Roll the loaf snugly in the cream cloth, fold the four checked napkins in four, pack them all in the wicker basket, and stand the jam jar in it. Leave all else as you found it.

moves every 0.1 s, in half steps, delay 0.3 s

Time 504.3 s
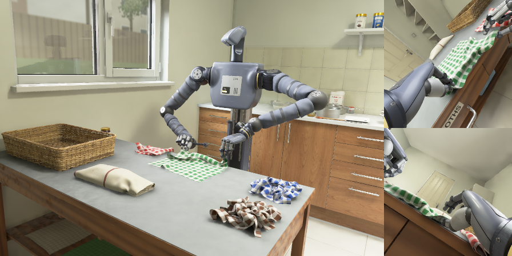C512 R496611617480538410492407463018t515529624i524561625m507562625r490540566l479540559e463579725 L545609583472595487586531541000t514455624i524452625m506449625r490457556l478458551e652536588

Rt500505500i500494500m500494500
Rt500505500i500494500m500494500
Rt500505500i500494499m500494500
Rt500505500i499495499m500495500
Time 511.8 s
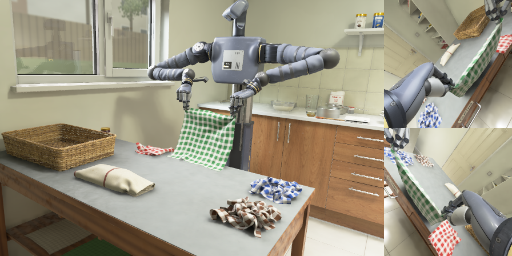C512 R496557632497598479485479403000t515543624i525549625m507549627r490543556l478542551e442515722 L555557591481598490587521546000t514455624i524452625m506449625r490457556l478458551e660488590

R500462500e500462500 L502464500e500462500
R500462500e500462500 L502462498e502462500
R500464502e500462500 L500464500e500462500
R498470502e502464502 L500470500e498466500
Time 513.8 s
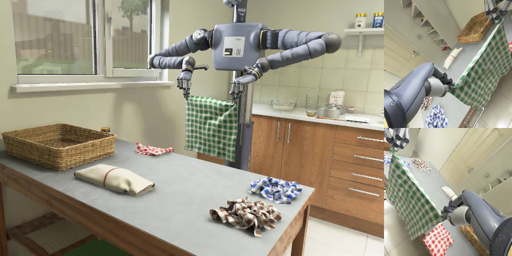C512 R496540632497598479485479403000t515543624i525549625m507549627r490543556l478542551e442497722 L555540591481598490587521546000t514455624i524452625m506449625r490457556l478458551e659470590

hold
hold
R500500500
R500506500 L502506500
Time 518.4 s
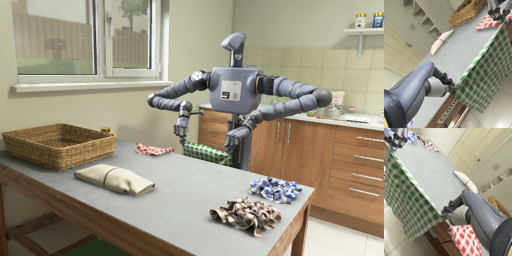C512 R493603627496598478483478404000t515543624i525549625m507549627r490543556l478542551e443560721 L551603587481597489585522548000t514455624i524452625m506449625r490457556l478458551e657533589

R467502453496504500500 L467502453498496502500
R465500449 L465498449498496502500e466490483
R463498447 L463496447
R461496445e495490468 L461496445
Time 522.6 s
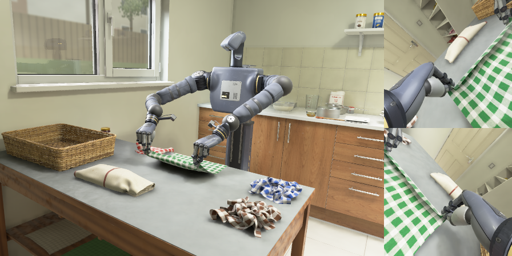C512 R454600570494597475479474406000t515543624i525549625m507549627r490543556l478542551e446557685 L512600530479597486581526553000t514455624i524452625m506449625r490457556l478458551e606521578

R523472538 L525470537
R525470535 L527470537
R527468535 L527468537
R527468537 L527468537
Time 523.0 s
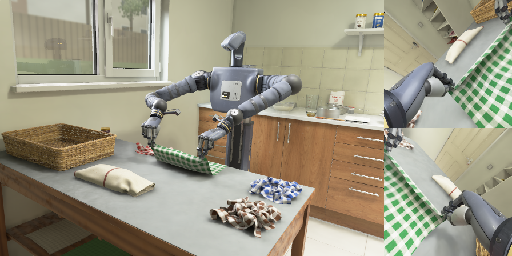C512 R459594578494597475479474406000t515543624i525549625m507549627r490543556l478542551e443555690 L517594537478597486581526553000t514455624i524452625m506449625r490457556l478458551e617518577

R527468539500498500500 L525468537
R525470537 L525470537
R519474530e490484516 L521476530
R515482524e494488510 L516482522
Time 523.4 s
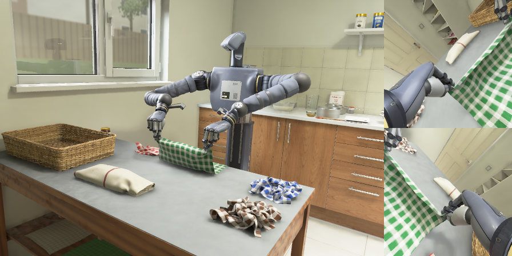C512 R465587586494597475479474406000t515543624i525549625m507549627r490543556l478542551e441553695 L523587546478597486581526553000t514455624i524452625m506449625r490457556l478458551e626516578

R512498518e496494510 L512498518
R512514518 L512512518
R515526524 L517526524
R521534530 L521534530e516524502
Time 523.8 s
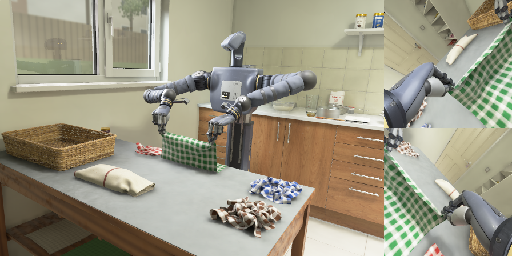C512 R469582593494597474479474406000t515543624i525549625m507549627r490543556l478542551e439551699 L528581552478597486581526553000t514455624i524452625m506449625r490457556l478458551e633513580

R523536534 L523536532
R523534534 L523536532
R517528526 L519530526
R512520518 L512520518
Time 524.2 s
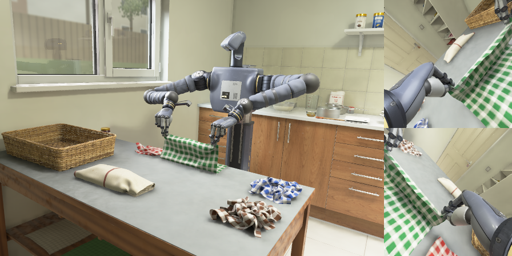C512 R473586597494597475479474406000t515543624i525549625m507549627r490543556l478542551e440552703 L531586557479597486581526553000t514455624i524452625m506449625r490457556l478458551e637517580

R506510510 L508510510
hold
hold
hold
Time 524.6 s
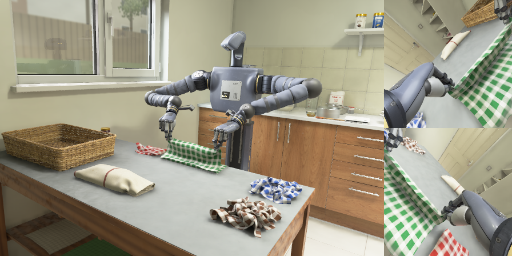C512 R477592603494597475479474406000t515543624i525549625m507549627r490543556l478542551e440555707 L535592563478597486581526553000t514455624i524452625m506449625r490457556l478458551e640522581

hold
R500500500
hold
hold
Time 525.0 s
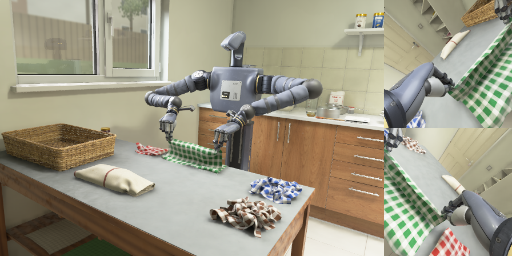C512 R477593603494597475479474406000t515543624i525549625m507549627r490543556l478542551e440555707 L535593563478597486581526553000t514455624i524452625m506449625r490457556l478458551e641523581

hold
R504508508498502500500 L504508506498500502500
R510518516496502500500 L510518516498500504500
R517528526494502502500 L519530526496498506500
R523536534492502502500 L523536532494498506500
R525540537492502502500 L525540533494498506500
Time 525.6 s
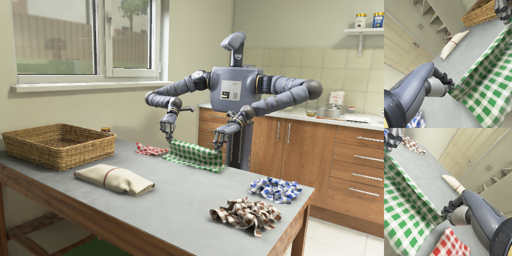C512 R477594604494596474479473406000t515543624i525549625m507549627r490543556l478542551e440556708 L536594564478596485581527553000t514455624i524452625m506449625r490457556l478458551e641524581

R523538536492500502500 L525538533496498508500
R521534532492500502500 L523536532496498508500e526536515
R521532530492502502500 L521532530494498508500
R519528526492502502500 L517528526494498506500
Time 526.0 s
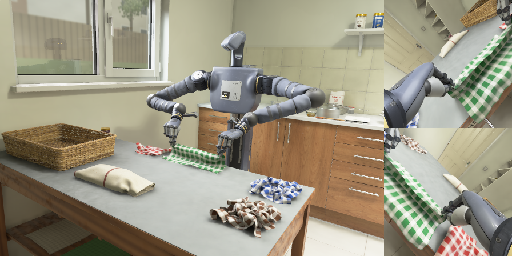C512 R481601610492595469478468408000t515543624i525549625m507549627r490543556l478542551e442560714 L540601570474595482579532553000t514455624i524452625m506449625r490457556l478458551e647533584

R516524522492502502500 L515524524496500506500
R514524522492502502500 L514524520496500506500
R514522520492502502500e508510516 L514522520496498506500
R512518516e506508512 L512518518496498506500
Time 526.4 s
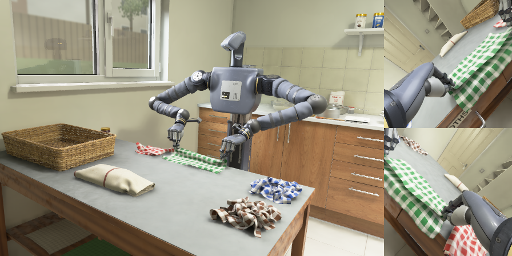C512 R486608617490592463478462410000t515543624i525549625m507549627r490543556l478542551e445565719 L544608577468592478576539552000t514455624i524452625m506449625r490457556l478458551e651541587

R508514512496500500500e506508510 L508514514
hold
hold
R500500500
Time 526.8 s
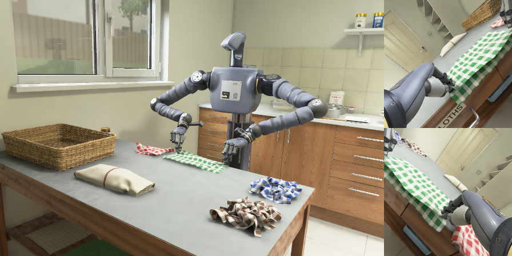C512 R489612620489590459477457412000t515543624i525549625m507549627r490543556l478542551e447568723 L547612580465590475574543552000t514455624i524452625m506449625r490457556l478458551e655546590

hold
hold
hold
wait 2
Rt505536480i492481490m497481487 Lt506465480i493517491m498517489
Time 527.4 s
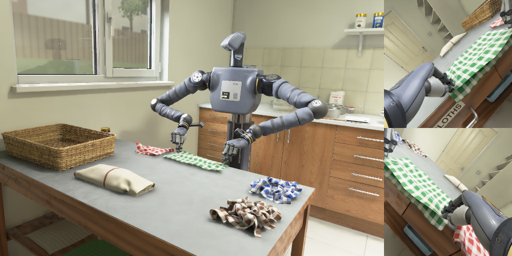C512 R489613621489590458477457413000t515543624i525549625m507549627r490543556l478542551e447568724 L547613581465590475574543552000t514455624i524452625m506449625r490457556l478458551e655547591

Rt503521490i496491496m499493494r500499502l500499501 Lt504480489i497507496m499508494r500502502l501501502
Rt501497498i499508500m500509497r500498507l500499503 Lt502504498i499491500m500492499r500501504l501502505
Rt500482501i499516501m500516500r500498506l500499505 Lt501518501i500483501m500484501r500502509l501502507
Rt500480501i500517499m499518499r500499507l501499504 Lt501521502i500482501m500484501l500501506
Rt500484501i499513499m499513500r500499505 Lt500517502i499487500
Rt500495500i499505499m500504500r500500502l500500502 Lt500506501i499495500m500497500r500500502l500500502
Rr500500501l500500502 Lt500501500i499500500
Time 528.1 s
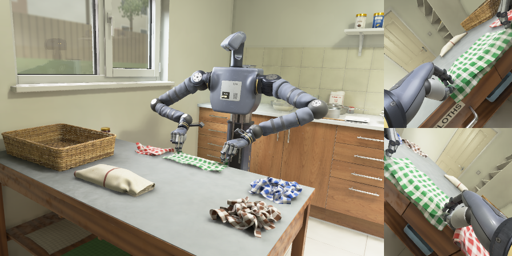C512 R489613621489590458477457413010t515535624i524560626m507560625r490541562l478540555e447568724 L547613581465590475574543552011t515464623i524440626m506438625r490459563l479461557e655547591

Rt500501500 Lt500499500i500501500m500501500
Rl500500502
Ri500499501
hold
Rl501499501
